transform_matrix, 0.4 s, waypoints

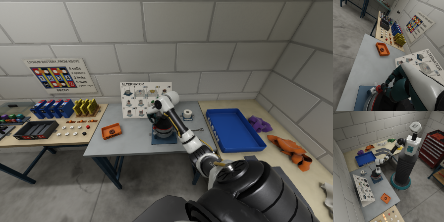R 522 -304 182, 0 0 -100, 86 51 0, 1, tips 15 35 124, 16 58 126, 7 43 70, -10 40 62, -21 40 56. Base. Head -37 41. Camera 59 -56 733, 60 -45 -66, -60 -80 0
matrix: -0.506 0.862 0.000 0.522 0.862 0.506 -0.004 -0.304 -0.003 -0.002 -1.000 0.182; gripper: 0.001; thumb: 0.015 0.035 0.124; index: 0.016 0.058 0.126; middle: 0.007 0.043 0.070; ring: -0.010 0.040 0.062; little: -0.021 0.040 0.056
base: 0.000 0.000 0.000
head: -0.647 0.722

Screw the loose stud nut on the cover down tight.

matrix: 0.352 0.936 0.000 0.522 0.936 -0.352 0.005 -0.305 0.004 -0.002 -1.000 0.182; gripper: 0.000; thumb: 0.017 0.047 0.120; index: 0.019 0.043 0.120; middle: 0.007 0.044 0.066; ring: -0.010 0.041 0.058; little: -0.021 0.041 0.053
